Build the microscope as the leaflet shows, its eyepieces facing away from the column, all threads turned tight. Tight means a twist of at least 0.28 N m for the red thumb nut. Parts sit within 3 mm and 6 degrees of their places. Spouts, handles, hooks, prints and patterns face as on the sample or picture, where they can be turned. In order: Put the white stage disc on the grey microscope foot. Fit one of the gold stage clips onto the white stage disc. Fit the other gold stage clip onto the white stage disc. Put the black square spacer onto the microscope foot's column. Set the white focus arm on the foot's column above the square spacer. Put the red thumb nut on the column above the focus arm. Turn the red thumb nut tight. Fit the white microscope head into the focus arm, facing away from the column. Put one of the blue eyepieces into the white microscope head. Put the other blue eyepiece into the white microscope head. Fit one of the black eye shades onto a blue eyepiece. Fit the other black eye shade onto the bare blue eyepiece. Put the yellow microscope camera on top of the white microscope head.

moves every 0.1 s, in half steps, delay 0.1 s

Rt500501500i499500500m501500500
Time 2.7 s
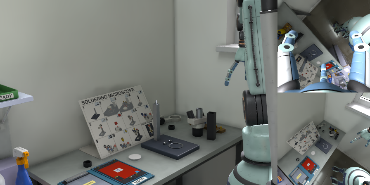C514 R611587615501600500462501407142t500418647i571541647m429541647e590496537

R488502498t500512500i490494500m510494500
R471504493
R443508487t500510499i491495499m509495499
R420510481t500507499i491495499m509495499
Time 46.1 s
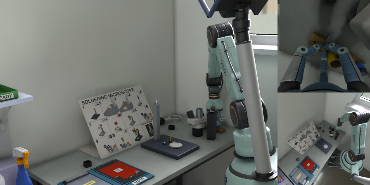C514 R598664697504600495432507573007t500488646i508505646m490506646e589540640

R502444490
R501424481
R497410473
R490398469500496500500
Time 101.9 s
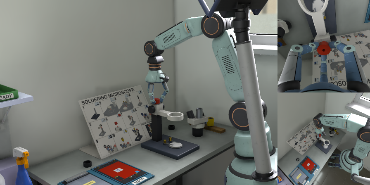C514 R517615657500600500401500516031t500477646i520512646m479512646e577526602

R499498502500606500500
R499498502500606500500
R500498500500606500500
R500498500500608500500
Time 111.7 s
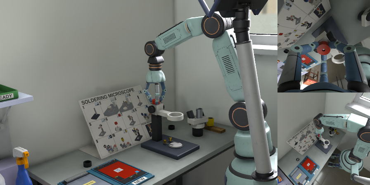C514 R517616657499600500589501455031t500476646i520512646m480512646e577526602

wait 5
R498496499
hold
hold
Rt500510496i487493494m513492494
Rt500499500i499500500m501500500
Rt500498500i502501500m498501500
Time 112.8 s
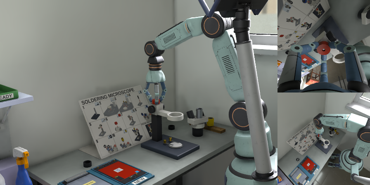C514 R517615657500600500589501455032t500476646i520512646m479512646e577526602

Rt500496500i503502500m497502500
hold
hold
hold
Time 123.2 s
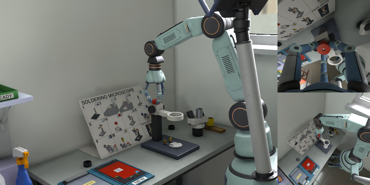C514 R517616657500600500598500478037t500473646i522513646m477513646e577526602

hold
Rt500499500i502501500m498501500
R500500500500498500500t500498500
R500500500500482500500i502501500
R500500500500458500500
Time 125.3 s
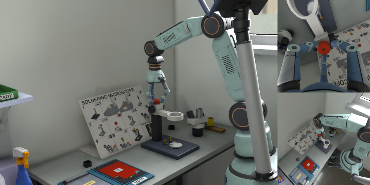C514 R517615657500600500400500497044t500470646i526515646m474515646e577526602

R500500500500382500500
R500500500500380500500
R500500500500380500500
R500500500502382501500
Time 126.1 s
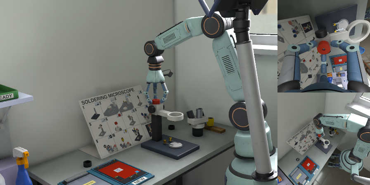C514 R517615657500600500512500401044t500470646i526515646m474515646e577526602

R500500500500430500500
R500500500500474500500
hold
R500500500500500500500
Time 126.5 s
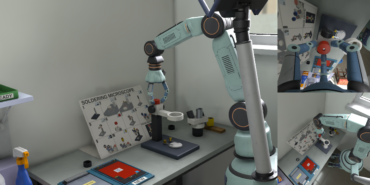C514 R517615657500600500551500414044t500470646i526515646m474515646e577526602

hold
Rt500504500i497498500m504498500
hold
Rm504498500
Rt500504500i497498500m504498500
Ri497498500m504498500
Rt500504501i497498501m499500500
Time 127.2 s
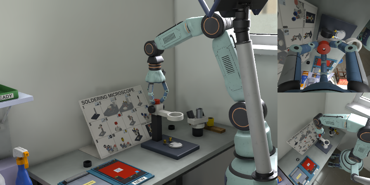C514 R517615657500600500551500414035t500475647i522513647m478513647e577526602

Rt500505498i494497498m507496497
Rt500517492i479488488m523487487
R500500500t500523487i472484481m531482480
Ri473484483
Rt500521489m529483482
hold
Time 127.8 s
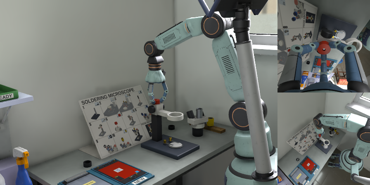C514 R517615657500600500551500414030t500478645i520512645m480512646e577526602

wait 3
R500496500
hold
hold
R500496500500512500500t500526486i468482478m533481476
R502496501500530500500t500521489i474484483m529484482
R502496501500552500500i473485483m528483482
R502498501500570500500
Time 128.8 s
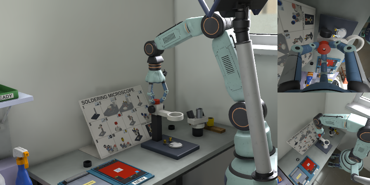C514 R517615657500600500532500405030t500478645i521511645m481512646e577526602

R502498501500578500500
R502498501500580500500
R500498500500580500500t500524487i469483480m531481478
R500498500498580499500t500521489i473486483m527482482
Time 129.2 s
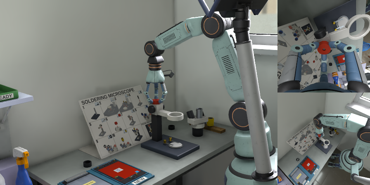C514 R517615657499600500481500402030t500478645i521511645m480512646e577526602

R501498498498580499500
R501498498500578500500
R500498500501578498500
R500498500501580498500
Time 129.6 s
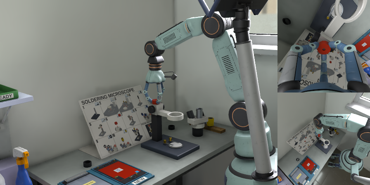C514 R517615657500600500424500435030t500477645i521512645m480512646e577526602

R500498500500578500500
R501498498500580500500
R500498500498580499500
R500498500498580499500
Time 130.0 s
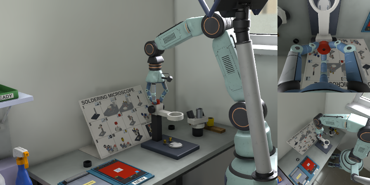C514 R517615657500600500401500488030t500477646i521512645m480512646e577526602

R500498500500580500500
R500498500500578500500
R500498500500580500500
R500498500500582500500
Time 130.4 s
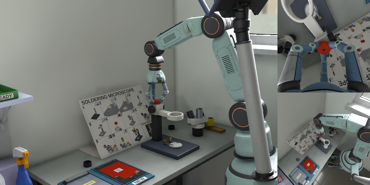C514 R517615657500600500411500546030t500477646i521511645m480512646e577526602

R500498500500580500500
R500498500500580500500
R500498500498580499500
R498498499498580499500
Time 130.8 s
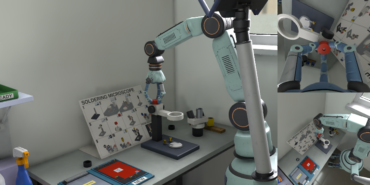C514 R517616657500600500452500588030t500477646i521511645m480512646e577526602

R498498499500580500500
R500498500500580500500
R500498500500580500500t500524487i469484480m531481479
R500498500500580500500t500521489i472486483m527482482
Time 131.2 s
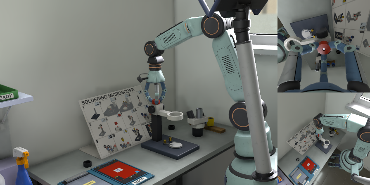C514 R517616657500600500510500599030t500477646i521511645m480512646e577526602

R500498500500578500500
R500498500500580500500i472487483
R500498500500580500500t500523488i470486482m529481481
R499498502500582500500t500526486i467484478m532479477
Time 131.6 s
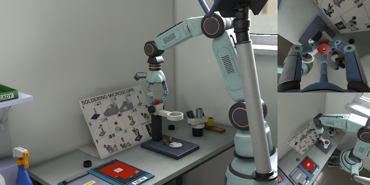C514 R517616657500600500563500577030t500477645i521511645m481513646e577526602

R499498502500580500500t500529483i463483474m534476473
R497498501500578500500t500530482i461484472m534475472
R499500502500484500500m532474472
Ri459487472m531472472
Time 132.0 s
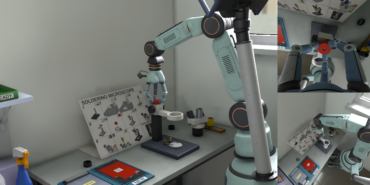C514 R517616657500600500590500544030t500478645i523508645m484514645e577526602

hold
Ri463482472m536477471
hold
R501500498500502500500
R501500498500510500500
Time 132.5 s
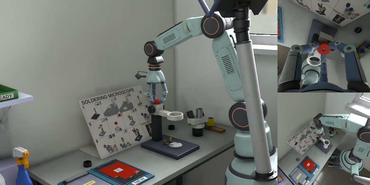C514 R517616657500600500579500561030t500478645i520512645m480511646e577526602

R502500501500518500500t500524487i469485480m530480479
R502500501500520500500m529479479
R500500500500522500500t500527484i465485476m532477475
R500500500500522500500t500530482i461484472m534475471
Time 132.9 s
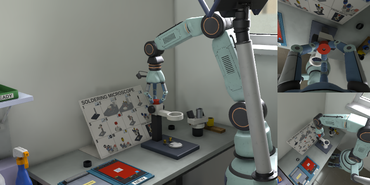C514 R517616657500600500587500550030t500477645i522510645m482513646e577526602

R500500500500520500500m533474471
R499500502500514500500
Ri459487472m531472472
hold
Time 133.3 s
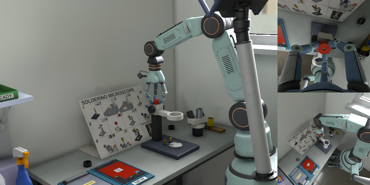C514 R517616657500600500591500542030t500478645i523508645m483514645e577526602

hold
Rt500522489i468490482m524478482
Rt500507498i490497497m507493497
Rt500499500i501500500m499500500
Rt500497500i502502500m497501500
Rt500495500i503503500m494502500
Rt500494500i503506500m492501500
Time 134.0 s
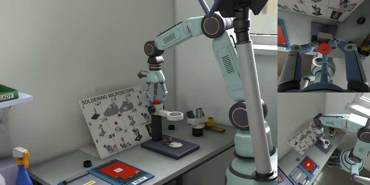C514 R517616657500600500591500541036t500474646i525509646m481516646e577526602

Rt500494501i502505501m492501501
Rt500497501m495500501
hold
Ri500501500m500499500
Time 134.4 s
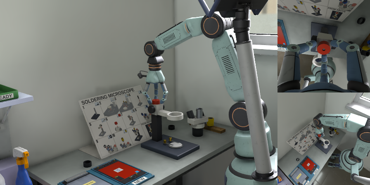C514 R517616657500600500591500541047t500468647i528515646m473516647e577526602

R502496501m500499500
R506482502
R517470506500504500500
R549472518500510500500
R578480531500516500500
